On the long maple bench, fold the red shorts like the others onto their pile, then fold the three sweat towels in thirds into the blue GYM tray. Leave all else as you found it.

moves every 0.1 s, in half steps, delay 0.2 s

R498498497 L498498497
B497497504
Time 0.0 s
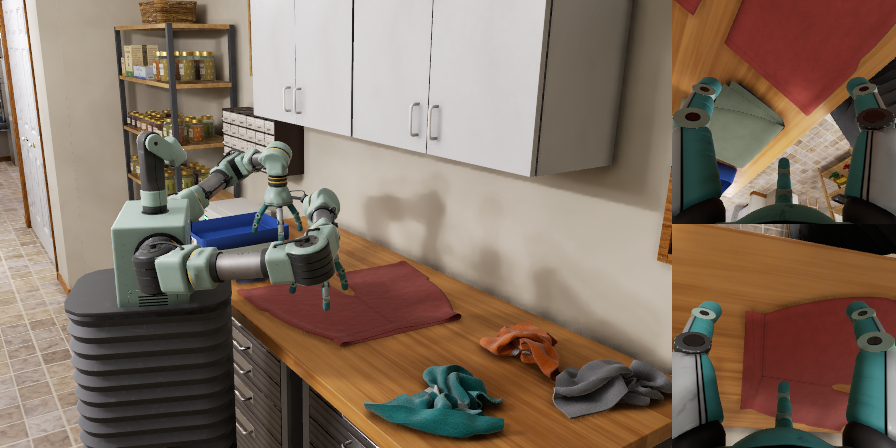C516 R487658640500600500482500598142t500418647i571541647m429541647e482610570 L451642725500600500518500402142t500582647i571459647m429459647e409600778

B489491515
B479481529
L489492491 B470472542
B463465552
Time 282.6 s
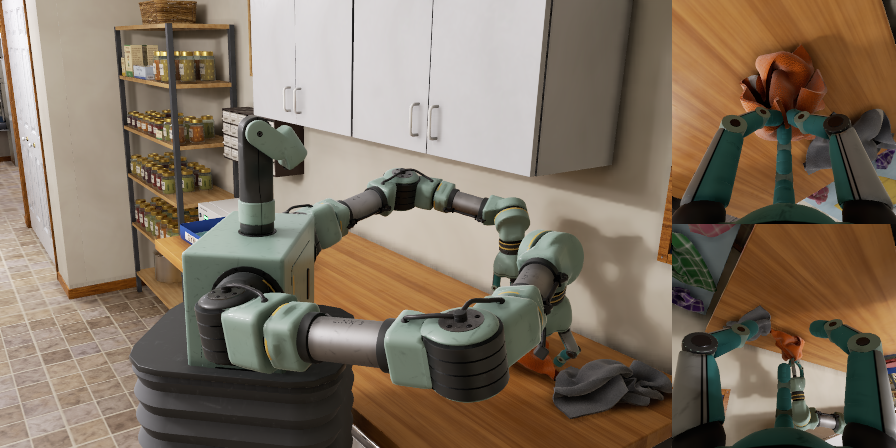C516 R586627505514587548429475566067t500459647i535521646m464521646e534587422 L607656619512599508593485535004t500511644i508495643m491495644e535587641

L441456458503510498500
L447454459502512499500
L453450460502512499500
L455446460502512499500
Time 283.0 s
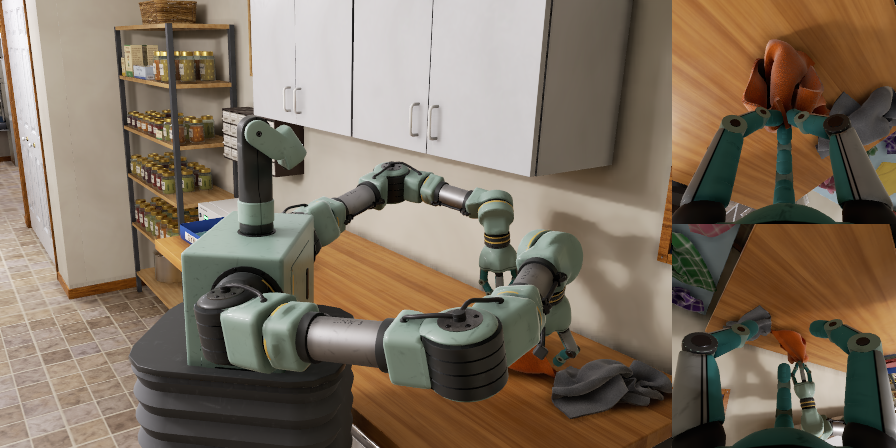C516 R585627505514587548429475566067t500459647i535521646m464521646e534587422 L597650612515599509594483529004t500511644i508495643m491495644e529584645

L456440462502512499500
L458436464499512498500
L459432463499512498500
L462430463499512498500
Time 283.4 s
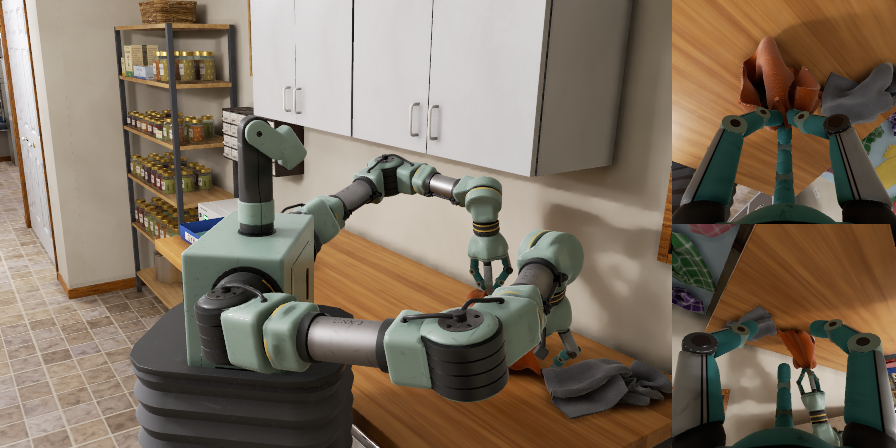C516 R586627505514587548429475566067t500459647i535521646m464521646e534587422 L589639604517598509596482520004t500511644i508495643m490495644e526580647

L465428464499512498500
L467426467499512498500
L469426470499512498500e495460486
L472426471502512499500e496456483
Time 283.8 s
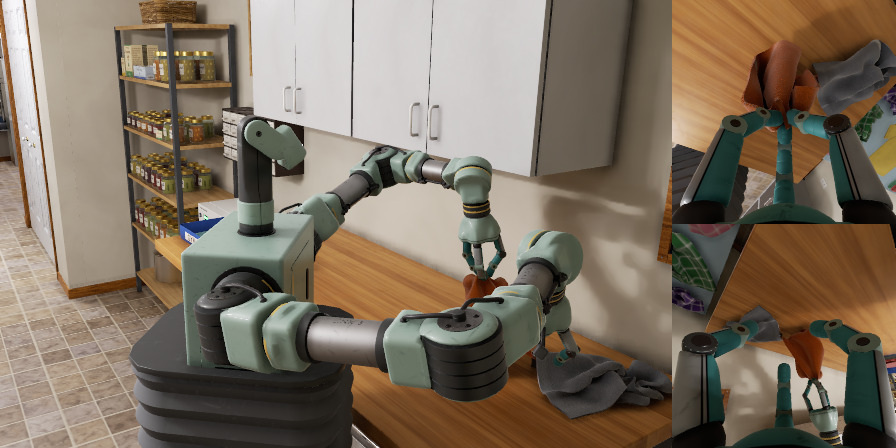C516 R585627505514587548429475566067t500459647i535521646m464521646e534587422 L582626598519598506597481513004t500511644i508495643m490496644e524574647

L473426472500512497500e496458483
L474424474499510498500
L477424477499510498500
L480424478499510498500
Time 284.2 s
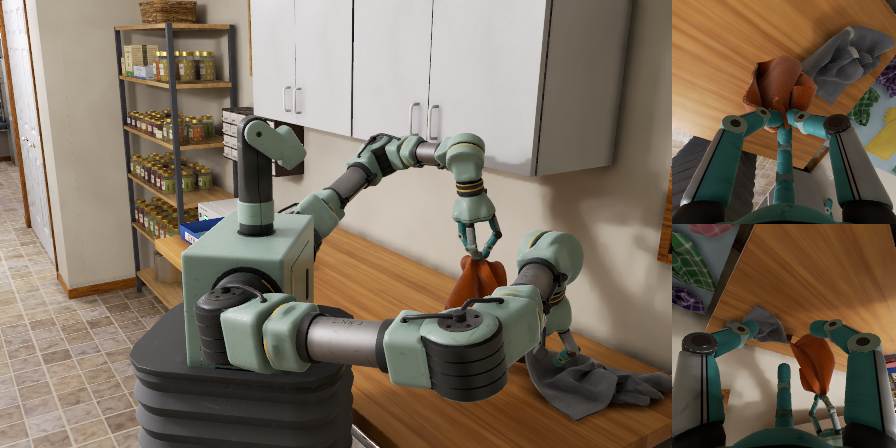C516 R586627505514587548429475566067t500459647i535521646m464521646e534587422 L578613593521598505598479505004t500511644i508495643m490496644e522567645

L480424478499510498500
L480422478499510498500
L479422480498510497500
L480420482498510497500
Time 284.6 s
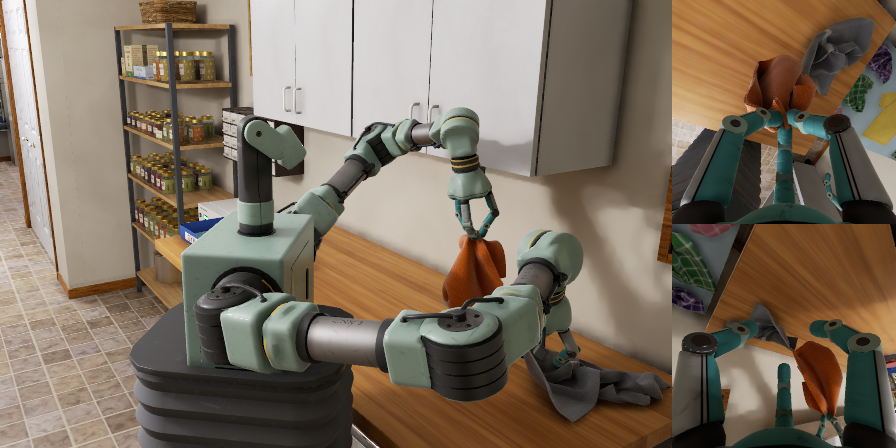C516 R586627505514587548429475566067t500459647i535521646m464521646e534587422 L574599589522598503598478499004t500511644i507495643m490496644e520560642

L480420482499510496500i482511487
L483420483500510497500
L486420483499510498500
L487418485499510498500
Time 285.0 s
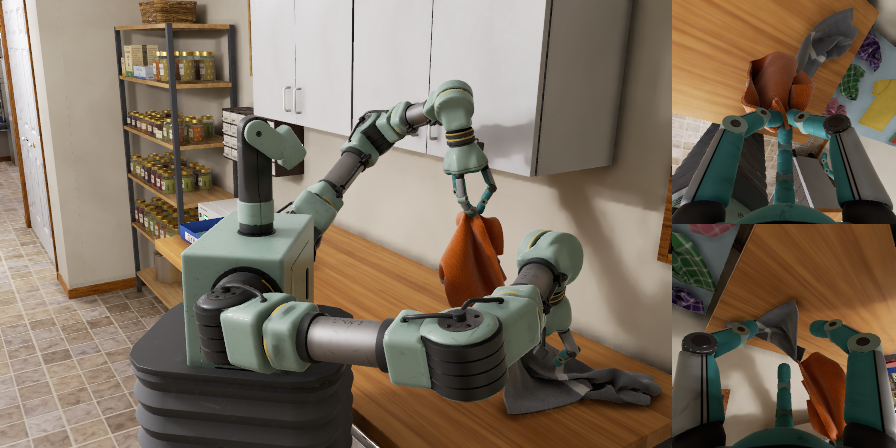C516 R585627505514587548429475566067t500459647i535521646m464521646e534587422 L571585585524597500597476493004t500511644i507495643m490496644e518553639

L488418486498510497500
L490430490500508497500
L493448493499506498500
L495470496
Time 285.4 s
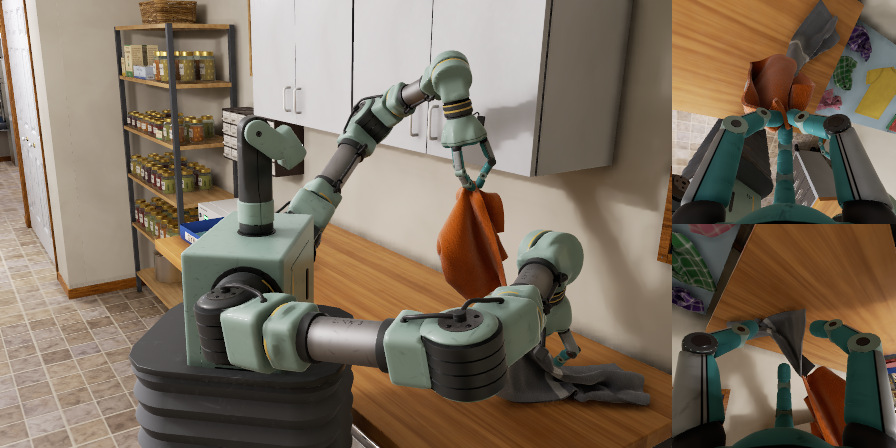C516 R586627505514587548429475566067t500459647i535521646m464521646e534587422 L569570583525597497596475487004t500511644i507495643m490496644e515545634

hold
hold
hold
L496496498
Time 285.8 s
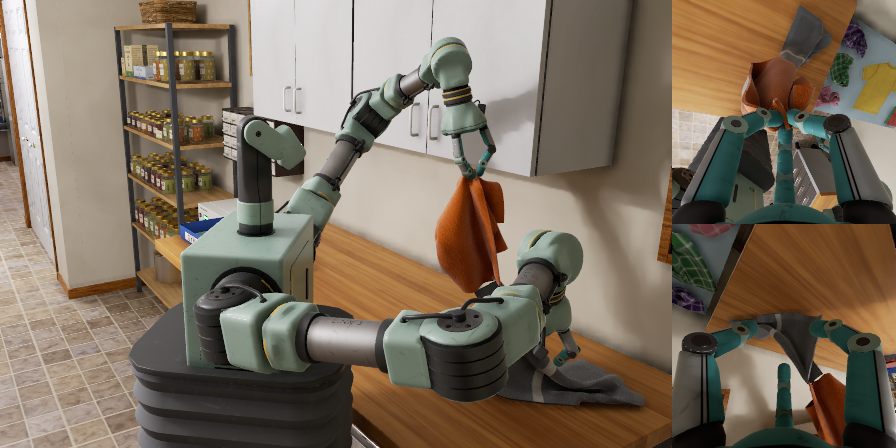C516 R585627505514587548429475566067t500459647i535521646m464521646e534587422 L569565582525597497596474486004t500511644i507495643m490496644e514541632

hold
hold
hold
hold
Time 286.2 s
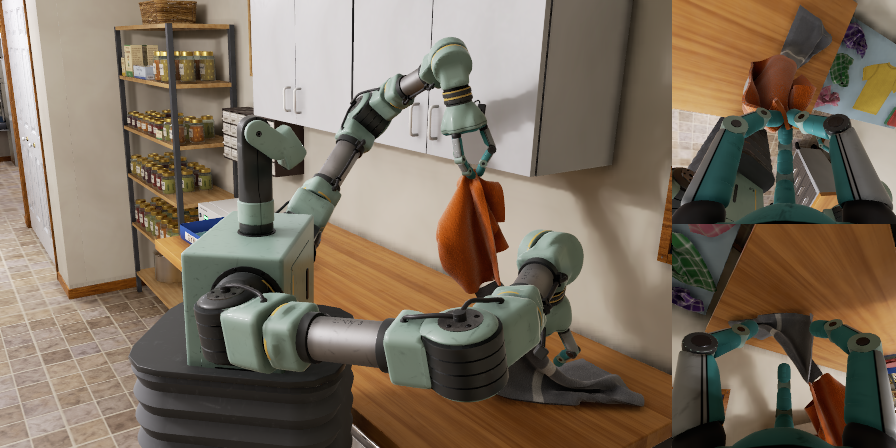C516 R586627505514587548429475566067t500459647i535521646m464521646e534587422 L569565582525597497596474486004t500511644i507495643m490496644e514541632

hold
hold
hold
hold
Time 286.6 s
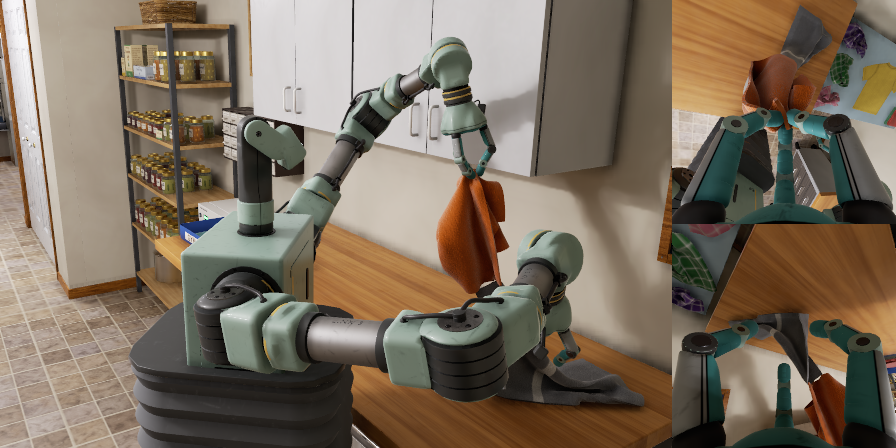C516 R586627505514587548429475566067t500459647i535521646m464521646e534587422 L569565582526597497596474486004t500511644i507495643m490496644e514541632

hold
hold
hold
hold
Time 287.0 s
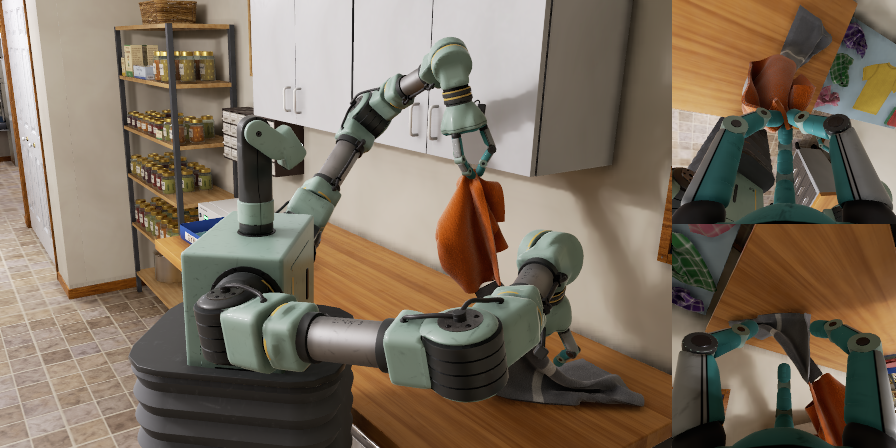C516 R586627505514587548429475566067t500459647i535521646m464521646e534587422 L569565582525597497596474486004t500511644i507495643m490496644e514541632

hold
hold
hold
hold
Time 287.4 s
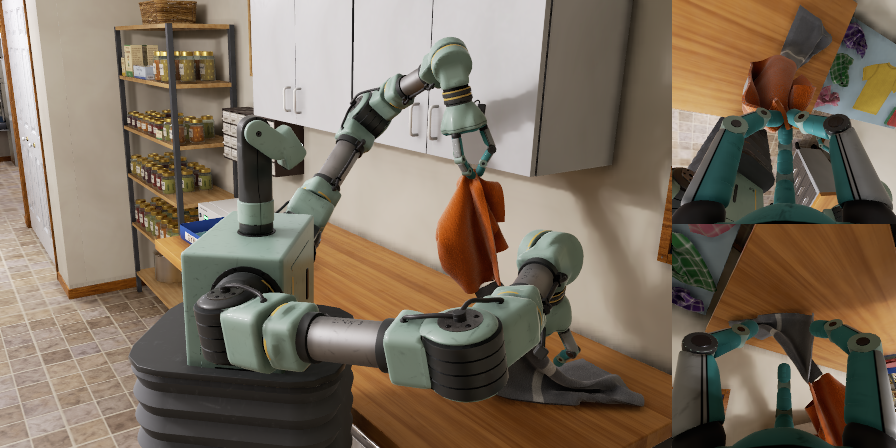C516 R586627505514587548429475566067t500459647i535521646m464521646e534587422 L569565582525597497596474486004t500511644i507495643m490496644e514541632

hold
hold
hold
hold
hold
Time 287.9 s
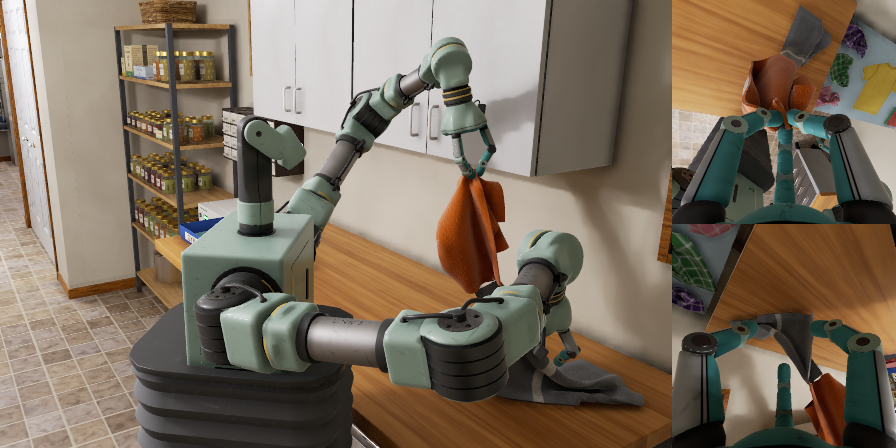C516 R586627505514587548429475566067t500459647i535521646m464521646e534587422 L569565582526597497596474486004t500511644i507495643m490496644e514541632

hold
hold
hold
hold
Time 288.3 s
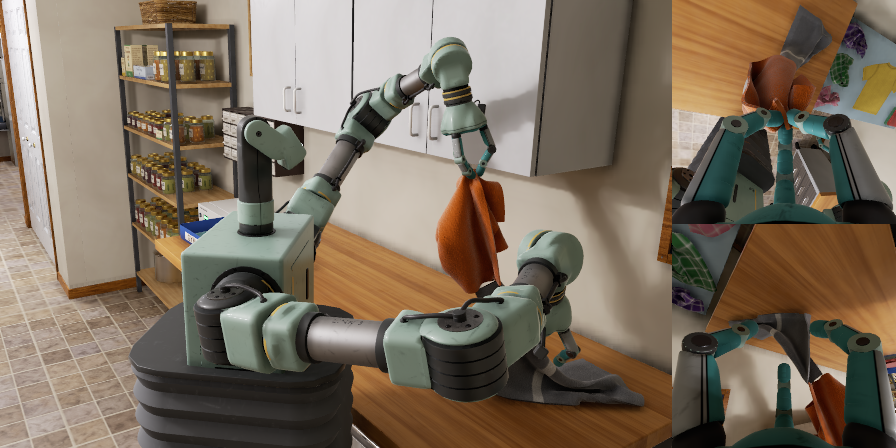C516 R586627505514587548429475566067t500459647i535521646m464521646e534587422 L569565582526597497596474486004t500511644i507495643m490496644e514541632

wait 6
B500500501
B499501507
B498502518
B496502530
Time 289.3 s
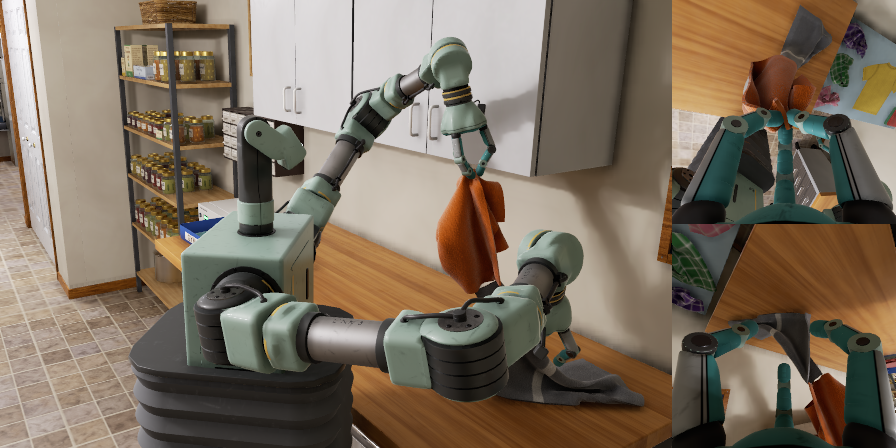C516 R586627505514587548429475566067t500459647i535521646m464521646e534587422 L569565583525597497596474486004t500511644i507495643m490496644e514541632

B494503542
B493505552
B492505561
B491505567
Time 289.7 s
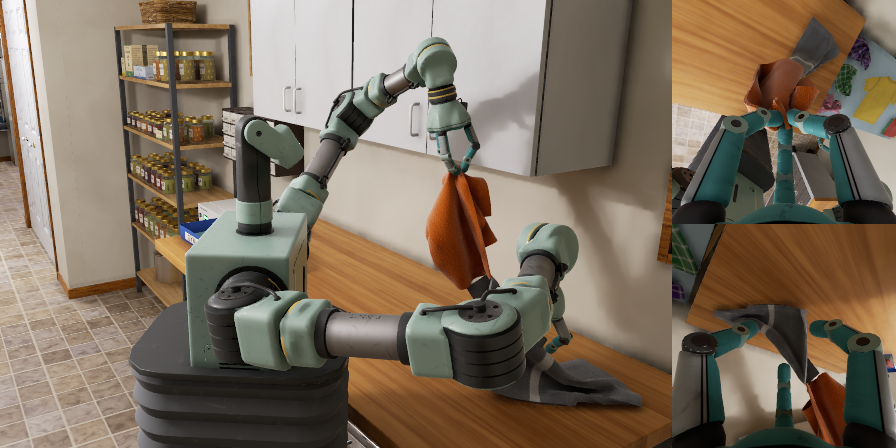C516 R585628520509587549423475558067t500459647i535521646m464521646e541587430 L561565595526597500597474496004t500511644i507495643m490496644e503541638

L497498500 B490506573
B490507576
B490506578
B490506577
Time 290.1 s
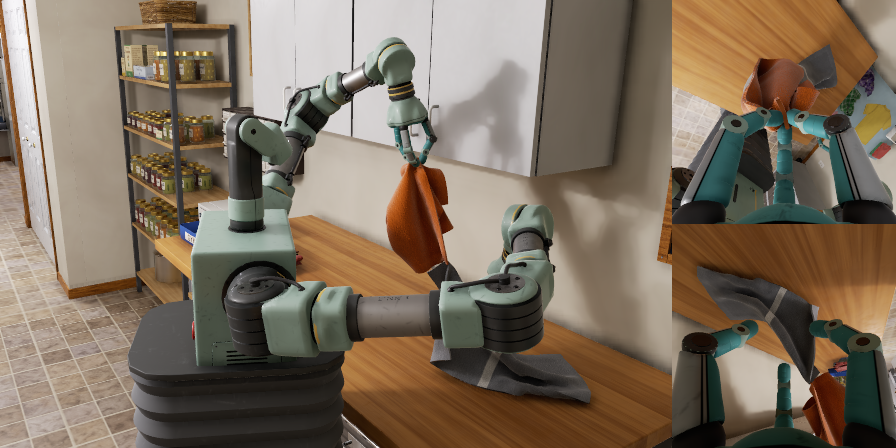C516 R579627550499587550412475541067t500459647i535521646m464521646e554587452 L540565619525597505595474516004t500511644i508496643m490496644e476541648

B490506574
B491506569
B492505563
B493505555
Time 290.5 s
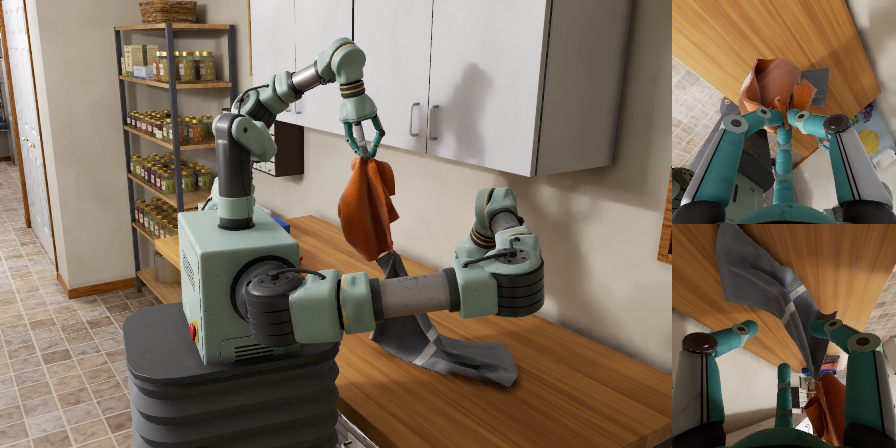C516 R566627581488587548405475520067t500459647i535521646m464521646e564587480 L512565639524597510589474537004t500511644i508496643m491495644e443541653

B494504545
B495503534
Lm521512485 B497502522
B499501510
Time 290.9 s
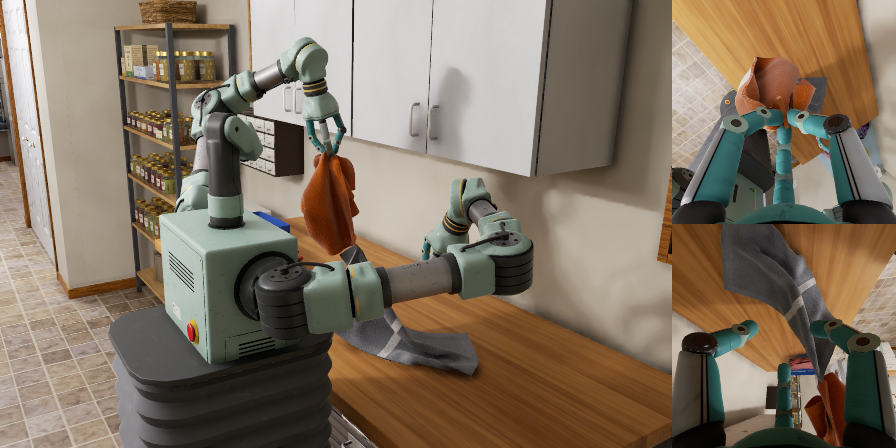C516 R554627599481587546403475507067t500459647i535521646m464521646e567587502 L492565648522597514583474549004t500511644i508496643m491495644e418541651

hold
hold
hold
hold
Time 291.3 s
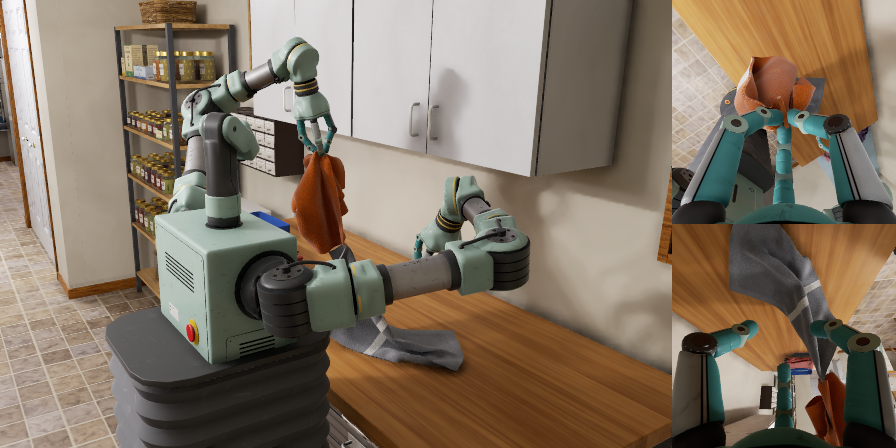C516 R550627603479587545403475503067t500459647i535521646m464521646e567587507 L486565650521597514581474553004t500511644i508496643m491495644e413541650

hold
hold
hold
hold
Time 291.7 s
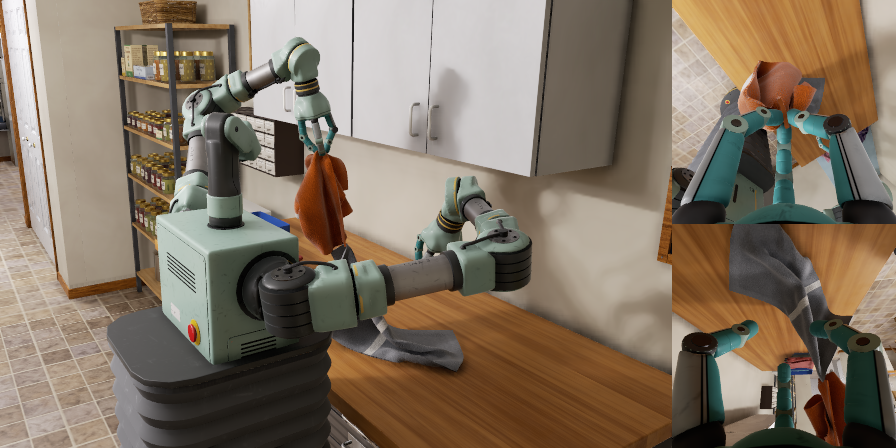C516 R550627603479587545403475503067t500459647i535521646m464521646e567587507 L487565650521597514581474553004t500511644i508496643m491495644e412541650

hold
hold
R499498496
hold
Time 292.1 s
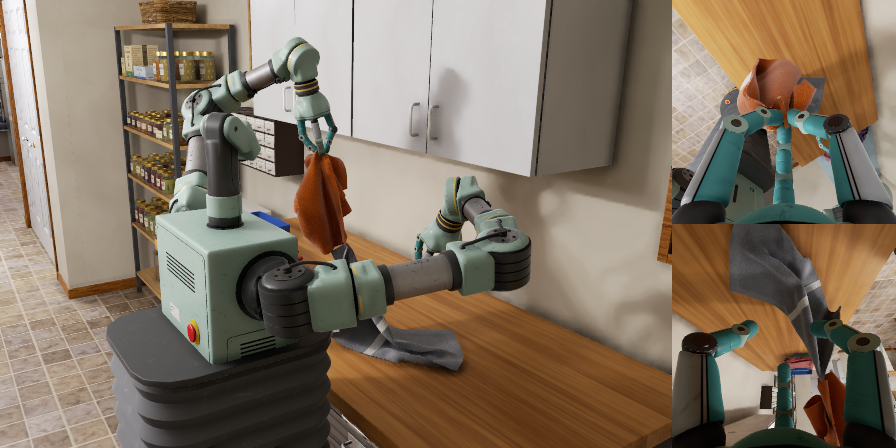C516 R550627603479587545403475503067t500459647i535521646m464521646e567587507 L487565650521597514581474553004t500511644i508496643m491495644e412541650

hold
hold
hold
hold
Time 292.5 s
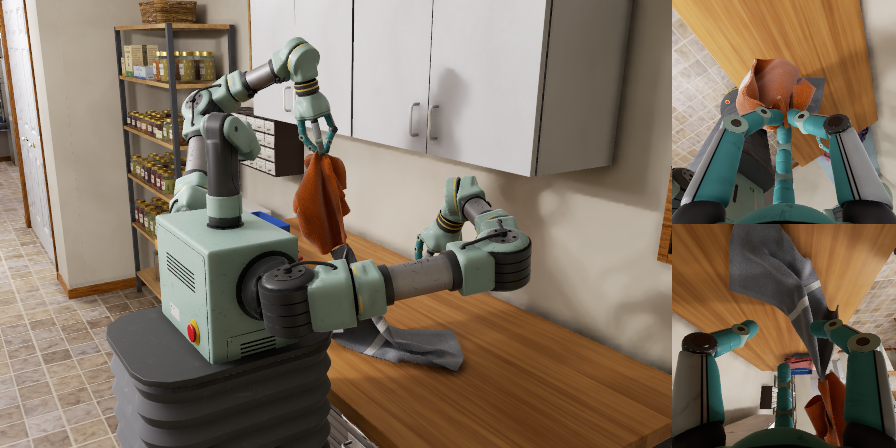C516 R550627603479587545403475503067t500459647i535521646m464521646e567587507 L487565650521597514581474553004t500511644i508496643m491495644e412541650

hold
hold
hold
hold
